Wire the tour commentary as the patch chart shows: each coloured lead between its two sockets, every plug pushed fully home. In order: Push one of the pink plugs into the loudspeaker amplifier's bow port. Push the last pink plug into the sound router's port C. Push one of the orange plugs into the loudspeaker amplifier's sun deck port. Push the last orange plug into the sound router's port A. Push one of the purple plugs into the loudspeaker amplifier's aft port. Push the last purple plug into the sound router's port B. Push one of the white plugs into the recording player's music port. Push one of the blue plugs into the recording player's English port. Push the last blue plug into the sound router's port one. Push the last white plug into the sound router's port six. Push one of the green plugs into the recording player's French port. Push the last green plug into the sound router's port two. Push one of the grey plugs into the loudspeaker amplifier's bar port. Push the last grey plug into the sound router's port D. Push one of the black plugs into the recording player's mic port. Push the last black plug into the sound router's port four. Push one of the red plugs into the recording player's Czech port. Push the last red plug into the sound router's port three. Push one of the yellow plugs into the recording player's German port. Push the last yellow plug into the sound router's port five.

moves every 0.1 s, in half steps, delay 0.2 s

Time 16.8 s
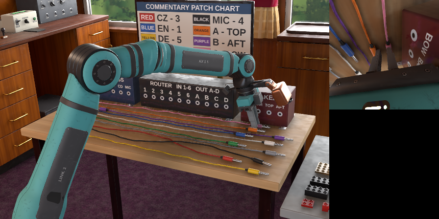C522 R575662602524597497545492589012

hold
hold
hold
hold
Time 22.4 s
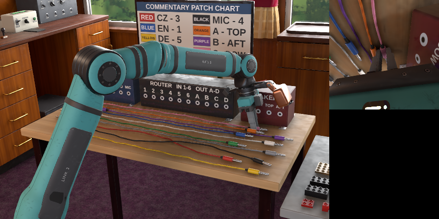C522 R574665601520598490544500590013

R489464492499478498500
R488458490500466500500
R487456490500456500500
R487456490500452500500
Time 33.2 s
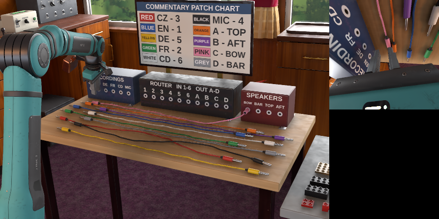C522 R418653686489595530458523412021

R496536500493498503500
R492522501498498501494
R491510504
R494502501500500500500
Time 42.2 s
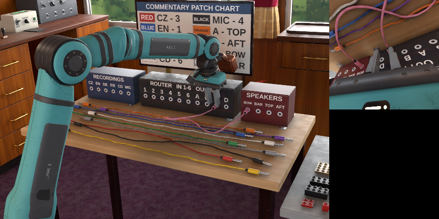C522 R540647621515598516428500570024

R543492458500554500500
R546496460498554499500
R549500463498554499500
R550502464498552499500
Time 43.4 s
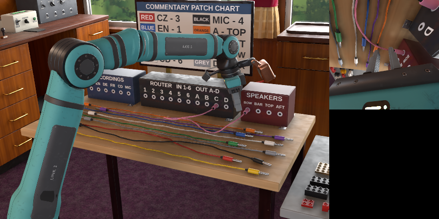C522 R561647605522598500501500600024

R543504469500552500500
R538504473498552498500
R527504478498548499500
R518498485499540498500
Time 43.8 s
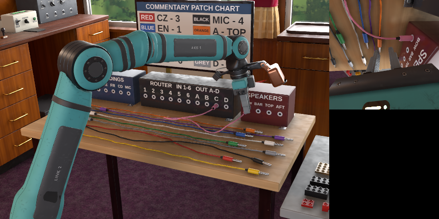C522 R569648600521598493532500595024

R509498490500526500500
R504498494500514500500
hold
hold
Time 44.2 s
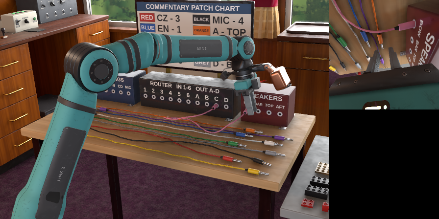C522 R571648598520598490548500588024

hold
R498496501
R497500499500500500497
R492520498500502500500
R484544493500504500500
R483566494500506500500
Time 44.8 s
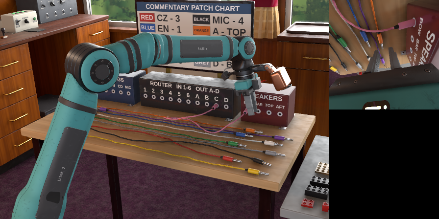C522 R571649598519598489549500587021

R484574493500508500500
R491564496
R494550497500504500495
R496530498
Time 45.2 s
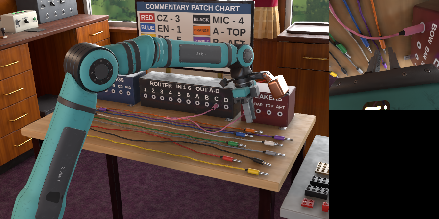C522 R569658597519598489551500586021

R497518499
R497510499
R497508499
R497506499
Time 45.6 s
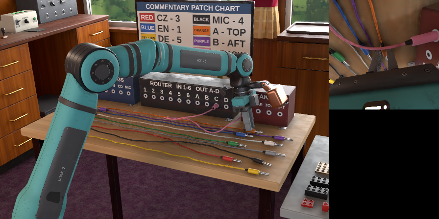C522 R569664597519598488552500585016

hold
hold
R498498501500500500484
hold
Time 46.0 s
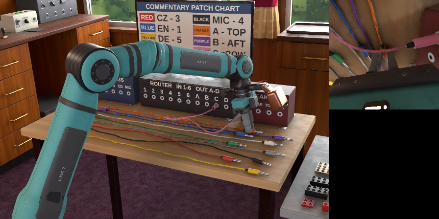C522 R569665597519598488552500585016

hold
hold
hold
hold
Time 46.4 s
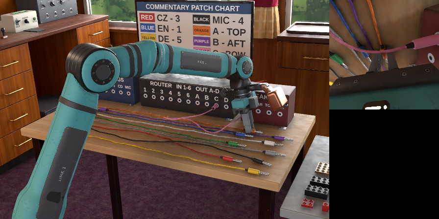C522 R569665597519598488552500585013

R499496498
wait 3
R497496499
R496496500
R494496501
hold
hold
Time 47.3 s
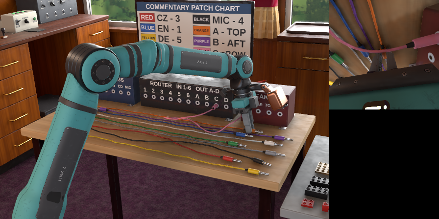C522 R569665597519598488552500585013

hold
hold
R499492498
R499484498499498498500
R501472497499488498500
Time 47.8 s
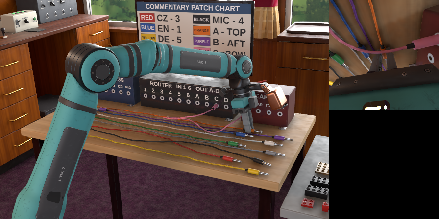C522 R569665597519598488552500585013

R501464497500478500500
R502458496500464500500
R503456496500454500500
R503454496502448499500
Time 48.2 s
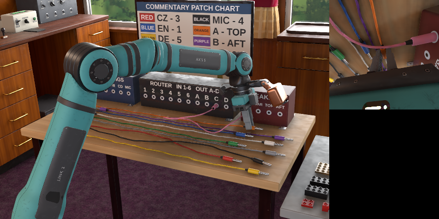C522 R569661597520597490545500590013

R505454496502446499500
R504454494502446499500
R506454492502446499500
R506456489500446500500
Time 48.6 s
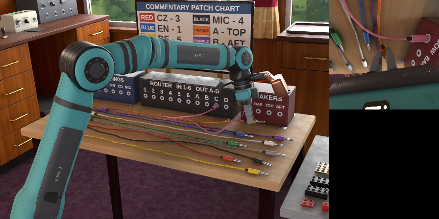C522 R570654596522598496518500598013

R508458485500446500500
R511464480500446500500
R515472476500446500500
R521484474500446500500
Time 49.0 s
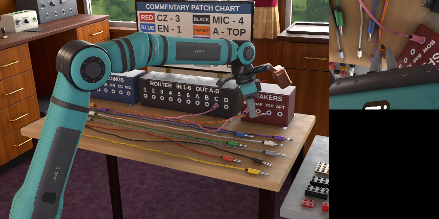C522 R571648594522598502490500599013

R524496478500446500500
R528506488500446498500
R527514502503446499500
R525518512503446499500
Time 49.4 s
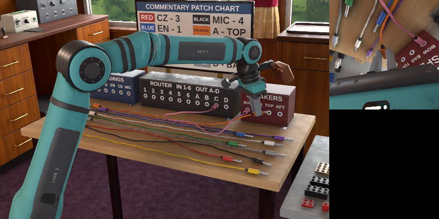C522 R574647591520598507466500594013

R522520522500446500500
R519522527500446500500
R517522531500444500500
R512518530500444500500
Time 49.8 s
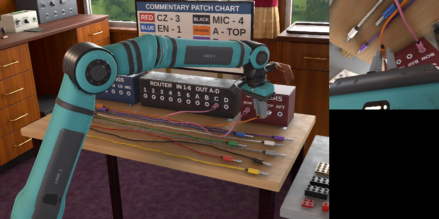C522 R579650593517598514438500578013

R511514526500446500500
R506510521500452500500
R504506515500460500500
R501502509500474500500
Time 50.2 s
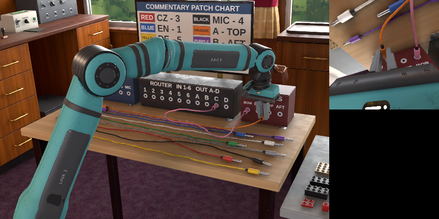C522 R581653597513598517420500560013

hold
R498498501500494500500
hold
hold
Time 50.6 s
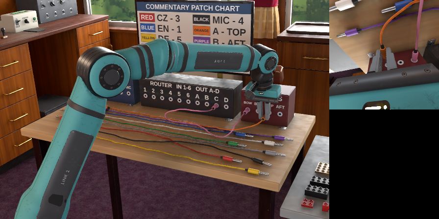C522 R581654599510598519412500548013

hold
R498498501
R502498504
R504498507
R504498512
R506498515
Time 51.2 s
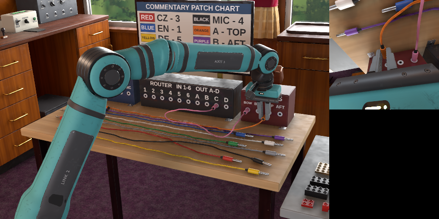C522 R582654599510598519412500547013

R507496517
R508496519
R509496520
R510498522
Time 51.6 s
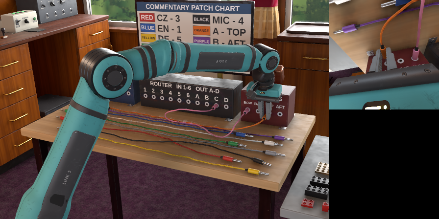C522 R583654601510598519412500547013

R510498522
R511498524
R510496524
R508498523502500499500
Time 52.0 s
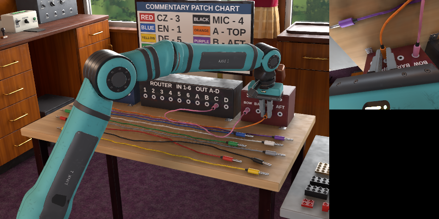C522 R585654604510598519412500547013

R510498524
hold
hold
hold
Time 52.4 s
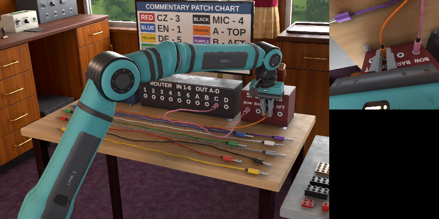C522 R586654606510598519412500547013

hold
R498498505
R497498504502500499511
hold
R497496499
hold
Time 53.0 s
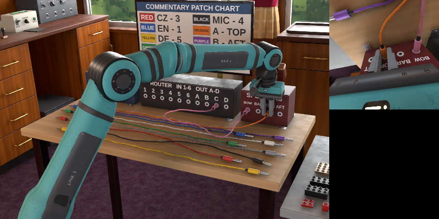C522 R586654608510598519412500547024

R494492494
R489482483
R475466470
R445444461499492498500
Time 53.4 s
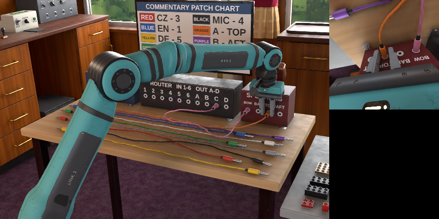C522 R586654607510598520412500547024

R413434465499482498500
R383440492500472500500
R364460523500464500500
R357478549500460500500
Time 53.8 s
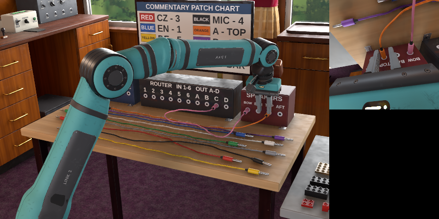C522 R578647602510598520410500543024

R354490562500458500500
R352494568500458500500
R353496571501458502500
R354498572500458502500
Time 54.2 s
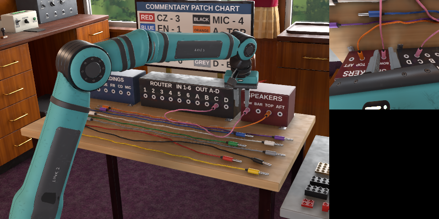C522 R557643608506598521403501524024

R354496573500458502500
R353498573500458502500
R353496573502460500500
R353498572502460500500
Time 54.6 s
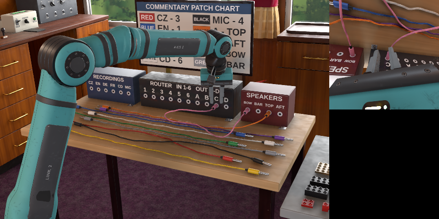C522 R536643619501598522400500502024

R355496571502458500500
R355496572500458502500
R356496571500458502500
R354498571500458502500
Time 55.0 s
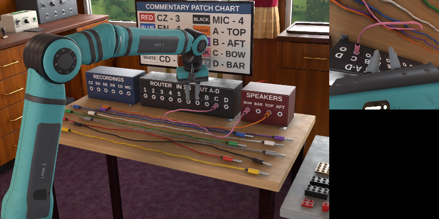C522 R517643629497598522401501483024

R355498570501458502500
R355496570501458503500
R354496571501458503500
R355498570501458503500
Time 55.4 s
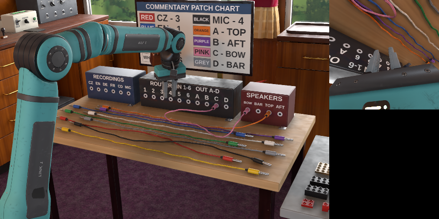C522 R492643641492598520409500459024

R354498570502458501500
R357502571502458501500
R356504572502458501500
R358510574502458501500
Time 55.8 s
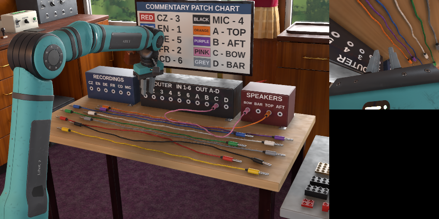C522 R470643652487598518420500440024

R363514574500458503500
R376518566500458503500
R392518557500460503500
R419516543501464502500
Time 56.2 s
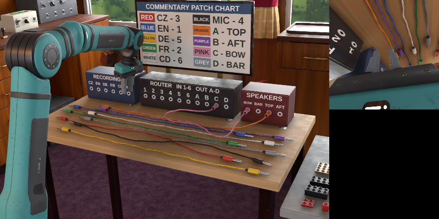C522 R452645662484598515433501426024

R441508531501470502500
R466506517501480502500
hold
R494498501
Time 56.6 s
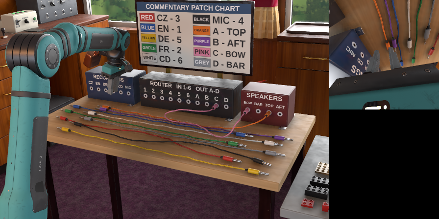C522 R437648670481597511450500413024

R497496499500498500500
hold
hold
R485520501500500500497
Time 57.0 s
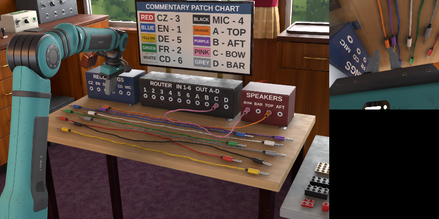C522 R435648671480597511453500412024

R472544503500502500500
R466568504
R471576504
R482564500500502500500
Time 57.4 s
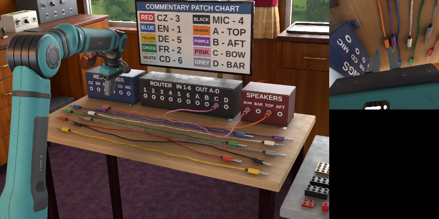C522 R433652672480597510453500412021

R492548498500502500495
R496530497
R498520496
R499512498
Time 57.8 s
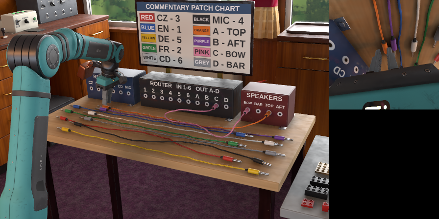C522 R430661672480597510452500412016

R499510498
hold
R501500497
R501498497
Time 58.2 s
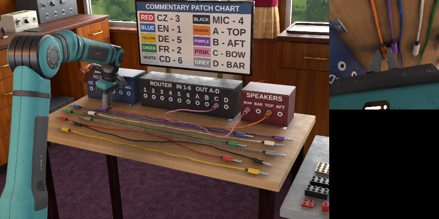C522 R430664672480597510452500412016

R501496497502500499484
hold
hold
hold
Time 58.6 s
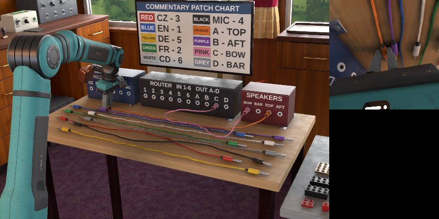C522 R430665672480597511452500412013

hold
hold
hold
R501498497
R503498496
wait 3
